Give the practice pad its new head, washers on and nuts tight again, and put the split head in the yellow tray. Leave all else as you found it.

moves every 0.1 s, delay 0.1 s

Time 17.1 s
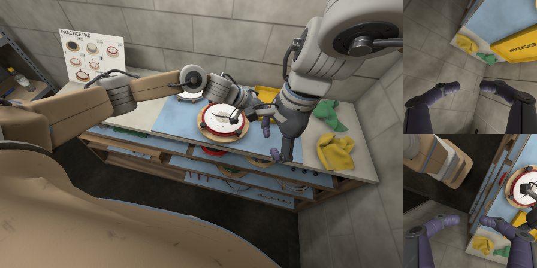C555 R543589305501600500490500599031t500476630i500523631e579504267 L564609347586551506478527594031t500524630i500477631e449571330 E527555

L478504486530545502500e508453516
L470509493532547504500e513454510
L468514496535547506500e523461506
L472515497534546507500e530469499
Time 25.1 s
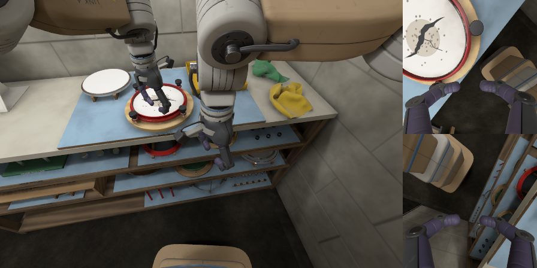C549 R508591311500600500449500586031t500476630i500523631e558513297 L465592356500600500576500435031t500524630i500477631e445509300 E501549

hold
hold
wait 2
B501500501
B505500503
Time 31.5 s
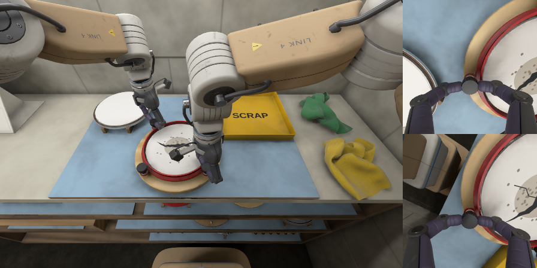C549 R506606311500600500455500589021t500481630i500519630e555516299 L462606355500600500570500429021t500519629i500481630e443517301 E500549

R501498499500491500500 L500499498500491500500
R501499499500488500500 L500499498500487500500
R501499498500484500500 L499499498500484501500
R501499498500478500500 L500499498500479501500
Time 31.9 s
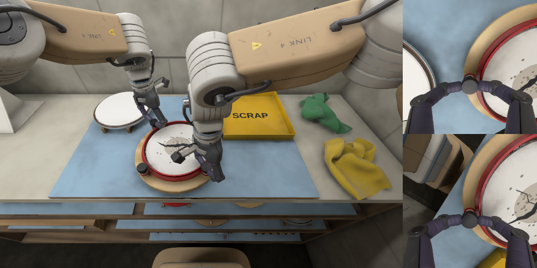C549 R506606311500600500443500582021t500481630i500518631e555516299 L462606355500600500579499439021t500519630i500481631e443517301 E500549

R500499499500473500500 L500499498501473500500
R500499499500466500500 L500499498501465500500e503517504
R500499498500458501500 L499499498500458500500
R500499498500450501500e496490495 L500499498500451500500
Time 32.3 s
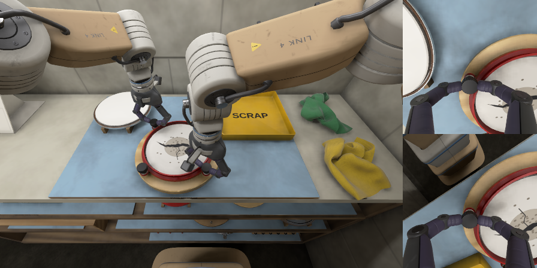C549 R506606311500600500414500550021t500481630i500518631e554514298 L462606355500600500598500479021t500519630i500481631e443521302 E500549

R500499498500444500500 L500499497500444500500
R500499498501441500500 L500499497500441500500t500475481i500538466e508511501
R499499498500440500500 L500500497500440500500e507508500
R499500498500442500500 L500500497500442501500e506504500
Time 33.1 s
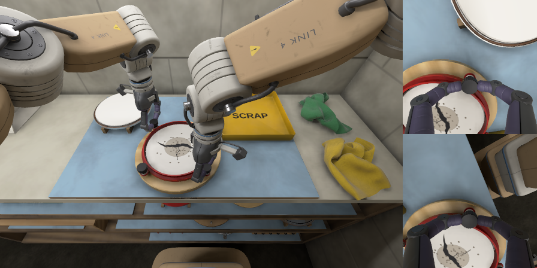C549 R506606311501600500462500408021t500481631i500518631e550505293 L462606355500600500508500600021t500519630i500481631e444526303 E500549

R499500498500441501500e502505504 L501500497500441500500e504503500
R499500498500441500500 L501500497500441500500e503503501
R499500497500441500500e498502500 L501500498500442500500e504503500
R499500497500441500500e500504502 L501500498500442500500e505503500
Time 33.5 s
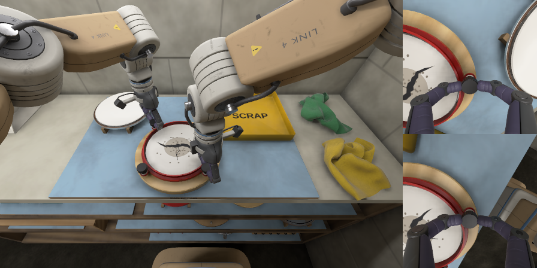C549 R506606311500600500546500411021t500481631i500518631e550505293 L462606355500600500429500570021t500519630i500481631e444526303 E500549

R499500497500441500500e499503502 L501500498500442500500e504504500
R499500497500440500500e499503501 L501500498500440500500e505503500
R499500497500441500500e500503502 L501500498500441500500e504504500
R499500497500441500500e499502501 L501500499501442500500e503504500
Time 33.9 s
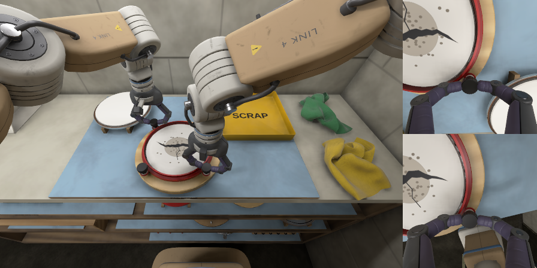C549 R506606311500600500598500478021t500481631i500518631e551505293 L462606355500600500400500490021t500519630i500481631e445525303 E500549

R499500497500440500500e499502501 L501500499501441500500e503503500
R500500497499440500500e500503502 L500500499500440499500e502504500
R500500497499441500500e500502502 L500500499500441499500e502505500
R500500497500440500500e500502501 L500500499500441500500e504503500
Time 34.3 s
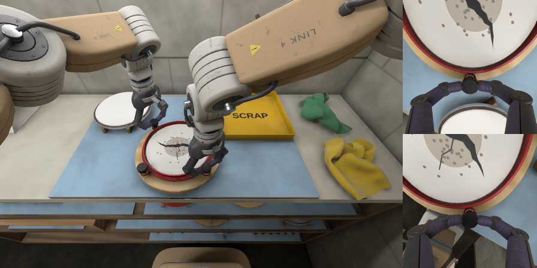C549 R506606312500600500579500562021t500481631i500518631e551505293 L462606355500600499444500417021t500519630i500481631e445526303 E500549

R500500497500445500500 L500500499501446500500e502504500
R501500497500465500500 L500500498501466500500
L500500498500487500500e503503501
L500500498500498500500
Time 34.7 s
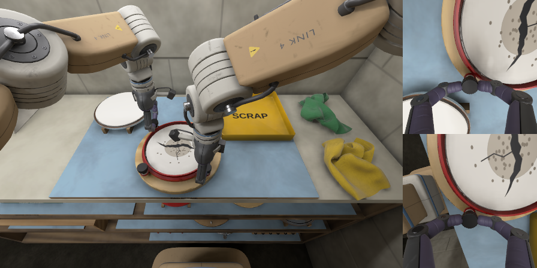C549 R506606311500600501526499596021t500481630i500518631e550504292 L462606355500600500504500400021t500519630i500481631e445527303 E500549

hold
hold
R501499499500500500500 L500499497500500500500
hold
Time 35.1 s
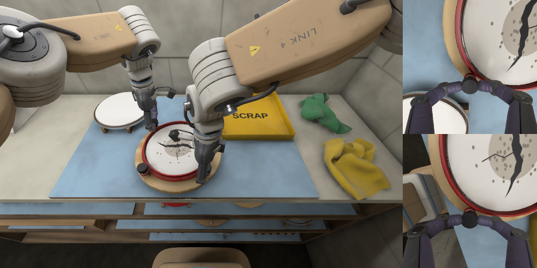C549 R506606311500600501526499597021t500481630i500518631e550504292 L462606355500600500505500400021t500519630i500481631e445526303 E500549

hold
hold
R501500498500502500500t500523483i500466473 L500499498501502500500t500478485i500534472
R501500498500504500500t500511494i500483492 L500500499501504500500t500490495i500518491
R501500498500505500500t500499500i500500501 L500500499500505500500t500501500i500500501
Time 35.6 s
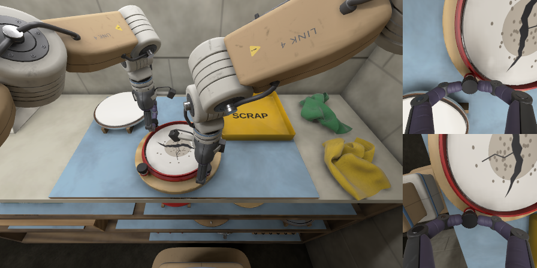C549 R506606311500600501527499596021t500481631i500518631e550504292 L462606355500600500504500400021t500519630i500481631e445526303 E500549

R501500498499505500500t500497500i500502500 L500500499500505500500t500503500i500497500
R501500498499506500500t500495500i500504500 L500500498500506500500t500504500i500495500
R500500498500509500500t500495500i500505499 L500500498501509500500t500504500i500494500
R500499498500518500500t500497500 L500499497501519500500i500497500
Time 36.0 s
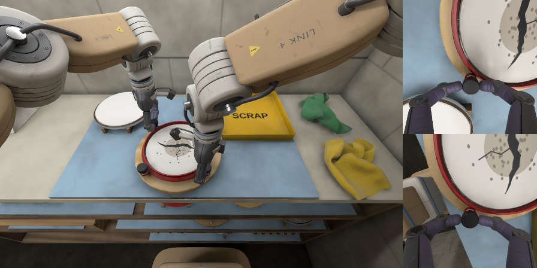C549 R506606311500600500534500594026t500478630i500521632e550505293 L462606355500600499497499400026t500523630i500479631e446526303 E500549

R501499499500530500500t500500499i500502499 L500499497500530500500t500501500
R501499499501543501500t500501500 L500499497500543500500t500499500i500500499
R501499499501554500500t500501500i500499500 L500498497500553500500e500496499
R500499498500558500500 L500498497500558500500e502501500
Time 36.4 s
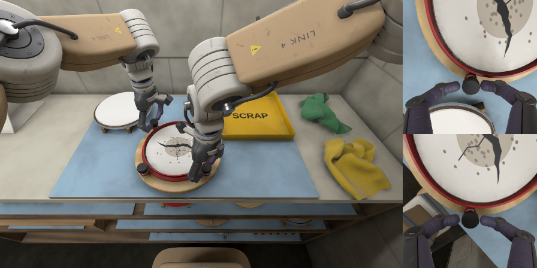C549 R506606311500600500569500572032t500476630i500524631e552507294 L463606355500600500456500410031t500525630i500477631e444523303 E500549

R500499499500557500500 L500499498500558500500e504503500
R501499499500558500500 L500499497500558500500e503503500
R501499498500559500500 L500499497500558500500e502503501
R500499498500559500500 L500499497500558500500e504504500
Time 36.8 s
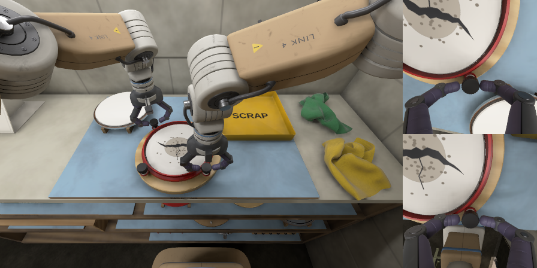C549 R506606311500600500600500494031t500476630i500523631e554512297 L463606355500600500403500476031t500524630i500477631e444523303 E500549

R500499498500558500500 L500499497500559500500e504504500
R500499499500558500500e499507502 L500498497500559500500e502502500
R500499499500558500500e498503501 L500498497500558500500e502502500
R500498498500558500500e498500500 L499498497501558500500e501502499
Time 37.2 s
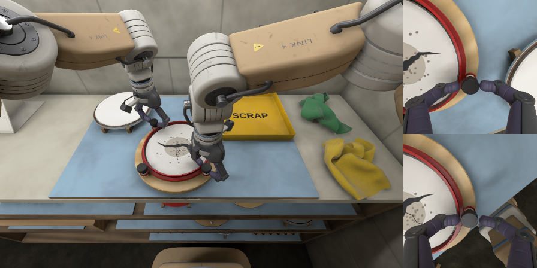C549 R506606311500600500560500420030t500476630i500523631e555516299 L463606355500600500419501559031t500524630i500477631e443522303 E500549

R500499498500558500500e499501500 L500499498501558500500e502503500
R500499499500558500500e498501500 L500499498500558500500e504504500
R500499499499558500500e499500500 L500499498500557500500e504504500
R501499499499559500500e499501500 L499499498500558500500e504503500
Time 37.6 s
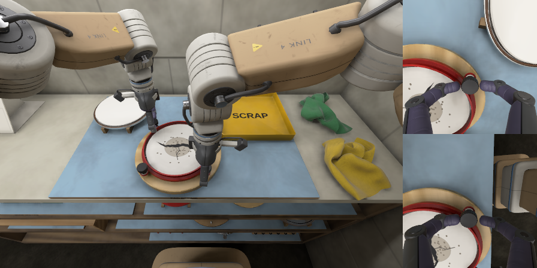C549 R506606311500600500478500403030t500476630i500523631e555516299 L463606355500600500492500600031t500524630i500477631e443522303 E500549

R501499499500558500500e499500500 L499499498500558500500e503503500
R500498499500559500500 L500498497501559500500e501502500
R500498499500559500500e500502501 L500498497501559500500e502503499
R501499499500558500500e500502500 L499499498500558500500e503502501
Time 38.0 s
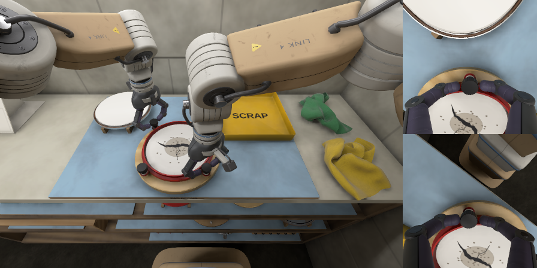C549 R506606311500600500411500455030t500476630i500523631e555517299 L462606355500600500571500570031t500524630i500477631e443522303 E500549

R501499499500558500500e500501500 L500499498500558500500e504503500
R501499499500558500500e500500500 L500498498500558500500e504503500
R501499499500557500500e500500500 L500499498500557500500
R500499499500557500500 L500499498501558500500
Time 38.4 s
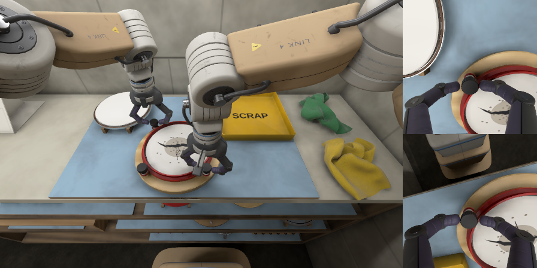C549 R506606311500600500408500539030t500476630i500523631e555517299 L462606355500600500600500491031t500524630i500477631e443522303 E500549

R500499499500555500500e503507503 L500499498500556500500
R501499499500534500500 L500498498500533500500
L501498498500511500500
R501499499500502500500
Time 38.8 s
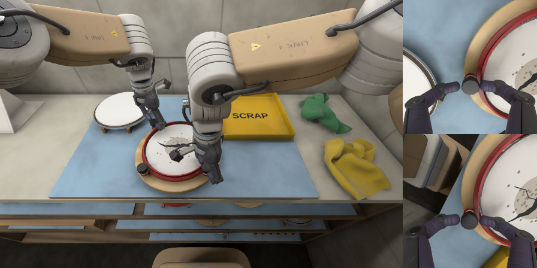C549 R506606311500600500456500590030t500476630i500523631e555518300 L462606355500600500569500427031t500524630i500477631e443518302 E500549

hold
Rt500505500i500495500 Lt500495500i500505500
hold
R500498498501497500500i500495500 L500499498500497500500i500505500
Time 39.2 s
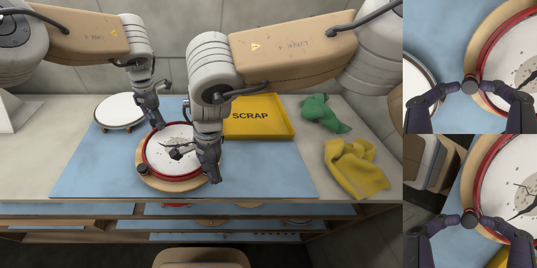C549 R506606311500600499458501591026t500479630i500521631e555519300 L462606355500600500568500427026t500521630i500479631e443518302 E500549

R500498498501488500500t500498500i500499500 L499499498500488500500t500502500i500501500
R500499499500476500500t500501498i500495497 L499499498501477500500t500499498i500505498
R501499499500460500500t500505497i500490495e499491497 L500499498501460500500t500495496i500509495
R500498498500447501500t500507496i500488493 L500498498500446500500t500493496i500511494
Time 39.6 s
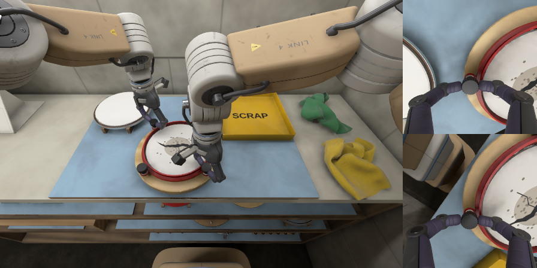C549 R506606311500600500436500576023t500479630i500519630e555518299 L462606355500600500584500446023t500521630i500481630e443519302 E500549

R500498498500442500500i500489495 L500498498500442500500
R501498498500440500500t500508497i500488495e495488494 L501498497500440500500t500492497i500511495e509518502
R500498498500439500500 L500498497500440500500
R500498499500440500500 L500498497500440500500i500512495e507509500
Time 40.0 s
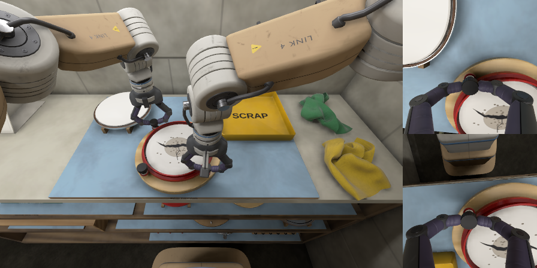C549 R506606311500600500400500501021t500479630i500517630e554512297 L462606355500600500595500530021t500520629i500482630e444524303 E500549

R500498499500440500500 L500498497500440501500e505502500
R500498499500440500500 L500498497500440500500e503502500
R500498499500440501500 L501498497500440500500e504502500
R500498499500439501500e496494496 L501498497500439500500e504502500
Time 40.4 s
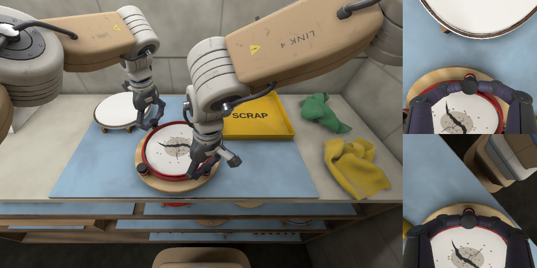C549 R506606311500600500428500430021t500479630i500517630e551507294 L462606355500600500548500588021t500519630i500481630e444526303 E500549

R499498499501439500500e498500499 L501498497500439500500e505502500
R499498499501439500500 L501498497500439500500e504503500
R499498499500441500500e498501500 L501498497500441500500e504504500
R499498498500439500500e500504502 L501498497500439500500e505502500
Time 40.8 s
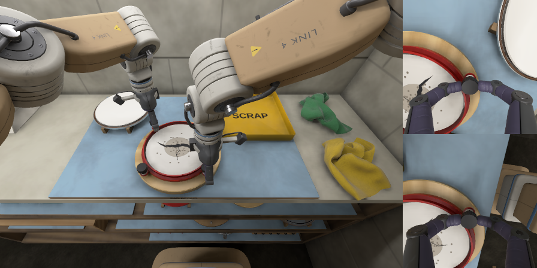C549 R506606311500600500509500400021t500480630i500517631e550505293 L462606355500600500461500592021t500519630i500482630e445526303 E500549

R499499498500438501500e500503502 L501498498500439500500e505502499
R499499498500439501500e499500500 L501498498500440500500e504503500
R499498498500440500500e499502500 L500498498500440500500e505502500
R499498498501440500500e499503501 L500498497500440500500e504503500
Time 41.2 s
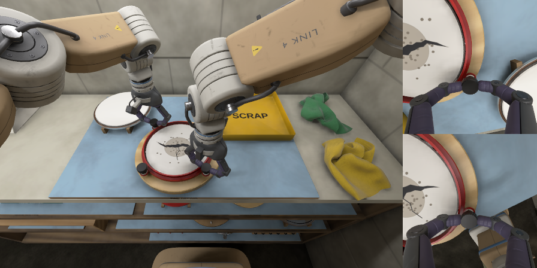C549 R506606311500600500589500455021t500480630i500517631e551505293 L462606355500600500401500516021t500520630i500482630e445526303 E500549

R499499498500440500500e499501500 L500498497500440500500e504503500
R499498498500439500500e499501500 L500498498500439500500e503501500
R500498497500440500500e500502501 L500498498500440500500e502501500
R500499497500440500500e500502501 L500498497500441500500e502502500
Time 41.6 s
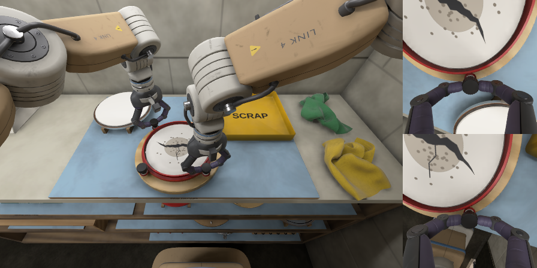C549 R506606311500600500591500541021t500480630i500518631e550505293 L463606355500600500426500433021t500520630i500482630e445526303 E500549

R500499498500439500500e500501500 L499498497500439500500e503501500
R500498498500443501500 L499498497500443500500e503504500
R501498498500464500500 L500498497500464500500
R501499498500487500500 L500498497500487500500
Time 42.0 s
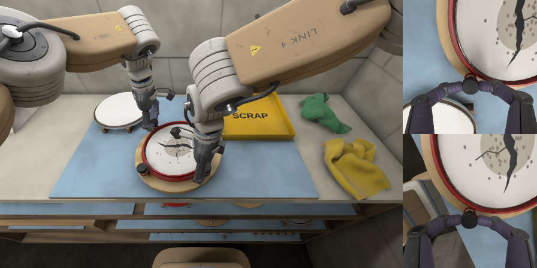C549 R506606311500600500531500595021t500480630i500518631e550504292 L462606355500600500499500400021t500520630i500482630e445526303 E500549

hold
hold
R501499498500504500500t500505497i500491495 L500499497501504500500t500494498i500509496
R501499498500509500500t500502499i500497499 L500499497501508500500t500498499i500503499
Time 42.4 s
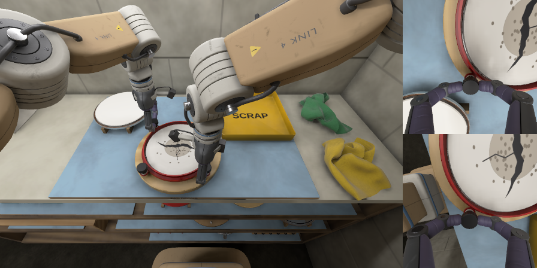C549 R506606311500600500525500597021t500480630i500518631e550504292 L463606355500600500504500400021t500520630i500482630e446527303 E500549

R501499498500517500500t500499500i500501500 L500499497500516500500t500501500i500499500
R501499498500526500500t500496500i500503500 L500499497500525500500t500503500i500497500
R501499498500541500500t500495500i500504500 L500499497500540500500t500504500i500496500
R501499498500554500500 L500499497500553500500
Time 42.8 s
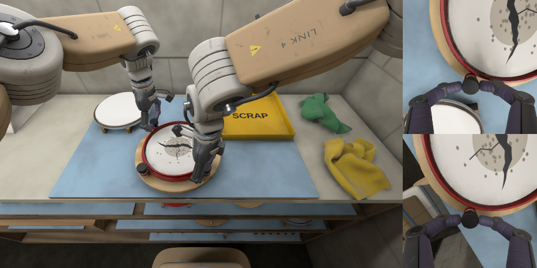C549 R506606311500600500553500584027t500478630i500521631e550505293 L463606355501600500474500403026t500523630i500480631e444525303 E500549

R501499499500559500500t500499500 L500498497500559500500t500501500i500497500e501498500
R501499499500560500500 L500498497500560500500
R501499499500560500500t500501500 L500499497500560500500t500499500e502501500
R501499499500559499500 L500499497500559500500e503502500
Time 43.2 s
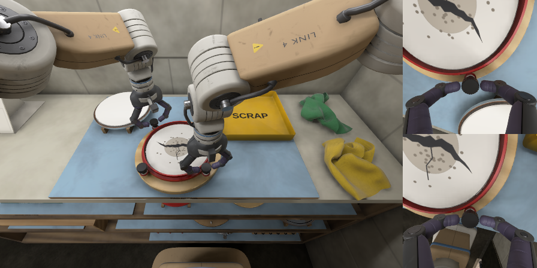C549 R506606311500600500597500525031t500475630i500523631e553510296 L462606355500600500415500447031t500525630i500477631e443522303 E500549

R501499499500560499500 L500499497500559500500e504504500
R500499498500560500500 L500498497500560500500e503503501
R500499498500560500500 L500499497500560500500e504504500
R500499498500559500500e499505501 L500499497501559500500e502504500
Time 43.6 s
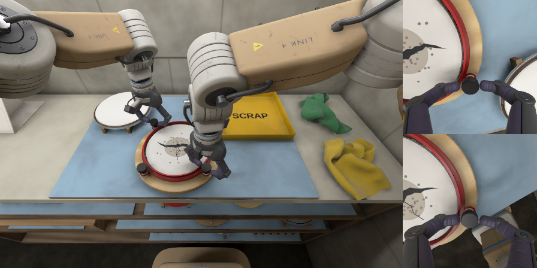C549 R506606311500600500573500431031t500476630i500523631e555515299 L463606355500600499410501544030t500524630i500477631e443522303 E500549

R500499499500559500500e498500499 L500499497501559500500e502503500
R500498499500560499500e498500500 L499498497500560500500e502502500
R501499499500560500500e498501500 L500498498500560500500e504503500
R501499498500560500500e500502501 L500499498500561500500e504503500
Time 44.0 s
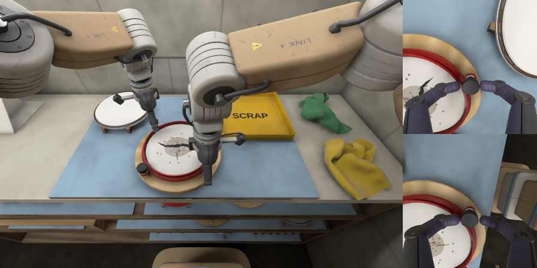C549 R506606311500600500494500400031t500476630i500523631e555517299 L462606355500600500475501597030t500524630i500477631e443522303 E500549

R501499499500560500500e499501500 L500499498500560500500e503503501
R500499499500560500500e499501500 L499498498501560500500e502503500
R500499499500560500500e499501500 L499498498501559500500e502504500
R500498499500561500500e500500500 L499499498500560500500e503504501
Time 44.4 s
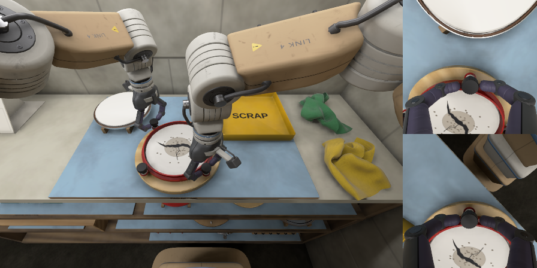C549 R506606311500600500419500441031t500476630i500523631e555517299 L462606355500600500559500580030t500524630i500477631e443522303 E500549

R500498499500560500500e500502501 L501499498500561500500e504503500
R500499499500559501500e500501500 L501498498501560500500e503501500
R501499499500560501500e501502501 L500499498501560500500e502502499
R501499499500560500500e500501500 L499499498500559500500
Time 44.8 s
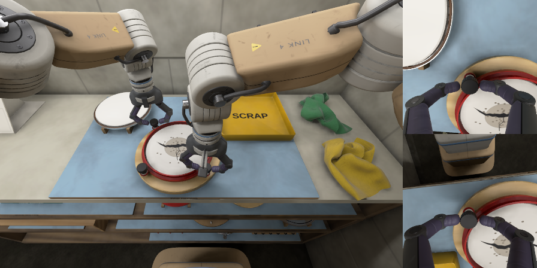C549 R505606311500600500404500526031t500476630i500523631e555517299 L462606355500600500600500504030t500524630i500477631e443522303 E500549

R501499499500560500500 L500499498500559500500
R501498499500556500500 L500498498500556500500
R501499499500535500500e500506502 L500498498500536500500
R501499499500513500500
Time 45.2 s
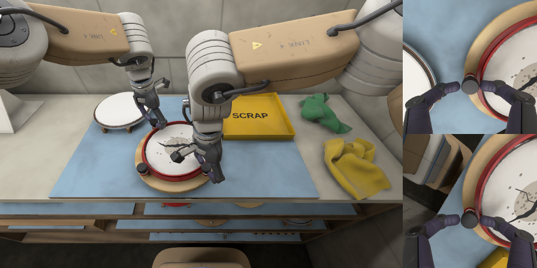C549 R506606311500600500453500589031t500476630i500523631e555519300 L462606355500600500571500429030t500524630i500477631e443519302 E500549

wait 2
L500499498500500500500
hold
Rt500505500i500494499 Lt500495500i500505500
R500499499500499501500 L501498498500499500500
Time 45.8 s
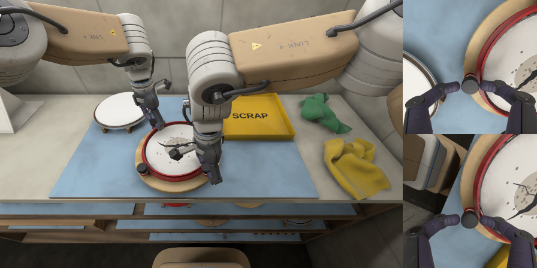C549 R506606311500600500458500591030t500476630i500523631e555519300 L462606355500600500567500426030t500524630i500477631e443518302 E500549

R500499499500493501500i500494500 L500498498500493500500t500496500i500505500
R500499498500482500500t500499499i500498499 L500499498501483500500t500502500i500501500
R500499498500468500500t500502498i500494497 L500499498501468500500t500499498i500505497
R501499499500453500500t500505496i500490494 L500499498500453500500t500495497i500510495
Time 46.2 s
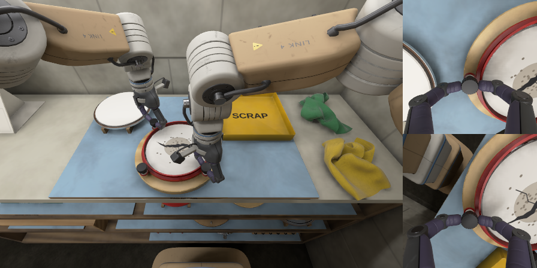C549 R505606311500600500441500581024t500479630i500519631e555518300 L462606355500600500580500440025t500521630i500480631e442518302 E500549

R501498499501444500500t500507497i500489494e496487495 L500498497500444500500t500493496i500512494e507519502
R501498499501440500500t500508497i500488495 L500498497500439500500
R501498499500441500500 L500498497500440500500t500492497i500512495
R501498499500440500500 L501498497500441500500e509510499
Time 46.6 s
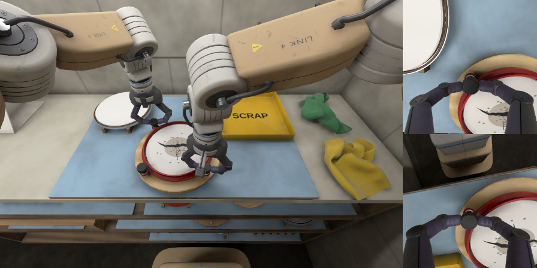C549 R506606311500600500401500512021t500480629i500518630e554514298 L462606355500600500598500519021t500520629i500482630e443524303 E500549

R500498499500439500500 L500498497500440500500e505505500
R500498499500439500500 L500498497500440500500e503501499
R500498499500440500500 L500499497500440500500e503501498
R500498499500440501500 L500499497500440500500e504503499
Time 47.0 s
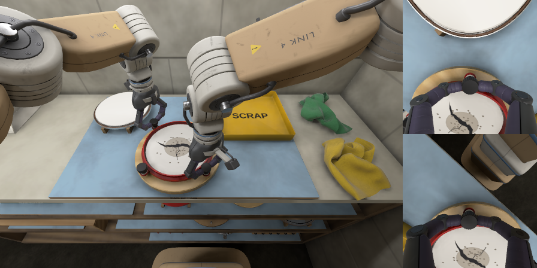C549 R506606310500600499421500438021t500480630i500517630e552509295 L462606355500600500557500582021t500520630i500482631e444526303 E500549

R499498499500439501500e496493495 L500498497500439500500e505503500
R499498499501440500500e497498498 L500498497500440500500e505502499
R499498498501440500500 L500498497500440500500e503502501
R499498498500440500500e498500499 L500499497500440500500e504502500
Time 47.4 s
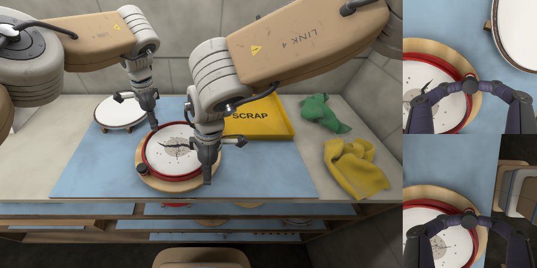C549 R506606311500600500509500400021t500480630i500517630e551505293 L462606355500600500461500592021t500520630i500482631e444526303 E500549

R499498498500439500500e500503501 L500499497500439500500e505502500
R499498498500439500500e499502501 L500498497500440500500e505503500
R499498498500440500500e499501500 L500498497500440500500e504503500
R499498498500439500500e500502501 L500499497500439500500e504503500
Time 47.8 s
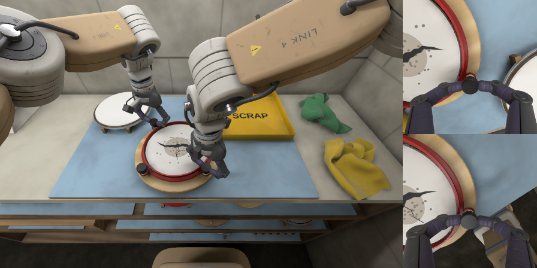C549 R506606311501600500584499445021t500480630i500517631e550505293 L462606355500600500404500527021t500520630i500482631e445526303 E500549

R499498497500440501500e500501500 L500498497500440500500e504501500
R499498497500439500500e500500500 L500498497500439500500e503501500
R500498497500439500500e500502501 L500499497500439500500e502502500
R500498497500439500500e500502501 L500499497500439500500e503502500
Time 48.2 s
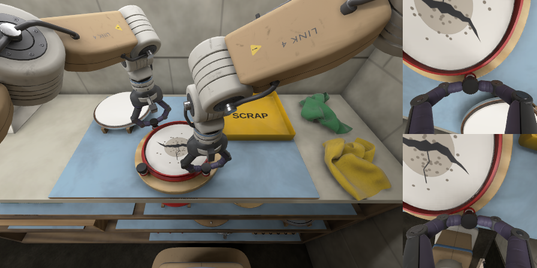C549 R506606311500600500598500520021t500480630i500518631e550505292 L463606355500600500413500451021t500520630i500482631e445525303 E500549

R500498497500438500500e500500500 L500498497500439500500e503502500
R501498497500439500500e500500500 L500498497501439500500e502504501
R501498497500453500500 L500498497501452500500
R501498498500477500500 L500499497500476500500e503503501
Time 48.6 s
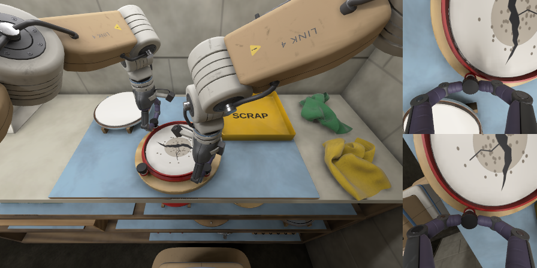C549 R506606311500600500538500593021t500480630i500518631e550505292 L463606355500600500492500400021t500520630i500482631e445525303 E500549

R502498498500493500500
hold
hold
hold
hold
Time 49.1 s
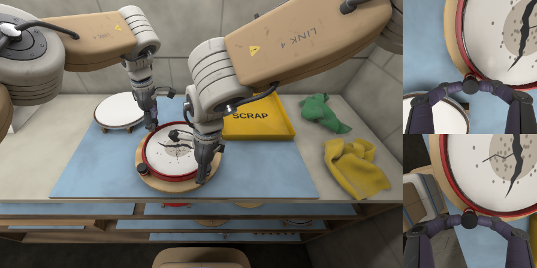C549 R506606311500600500526500597021t500480630i500518631e550504292 L463606355500600500504500400021t500520630i500482631e445525303 E500549

L500499495
hold
hold
hold
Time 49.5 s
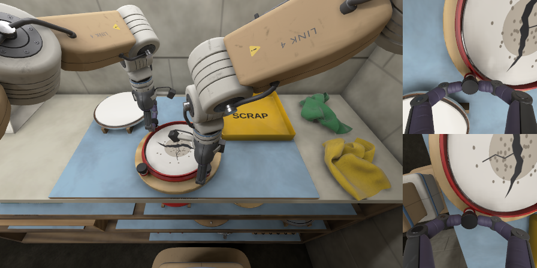C549 R506606311500600500526500597021t500480630i500518631e550504292 L463606355500600500504500400021t500519630i500482631e444525303 E500549

R502498498500504500500t500504498i500494497 L500499496500503500500t500496498i500507497
R502498498500509500500t500499500i500499500 L500499496500508500500t500500499i500501500
R502499498500517500500t500498500i500502500 L500499496500516500500t500502500i500498500
R502499498500526500500t500496500i500504500 L501499496500525500500t500504500i500497500
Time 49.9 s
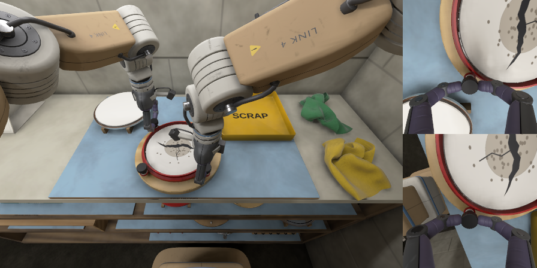C549 R506606311500600500534500594023t500479630i500519631e550504292 L462606355500600500495500400023t500520630i500480631e444525303 E500549

R501499498500540500500t500496500 L501499497500539500500t500504500i500497500
R500499498500553501500t500498500 L500499497500552500500t500502500
R501499499500558500500i500502500 L500499497500558500500e501499500
R501499499500560500500 L500498498500560500500e503504501
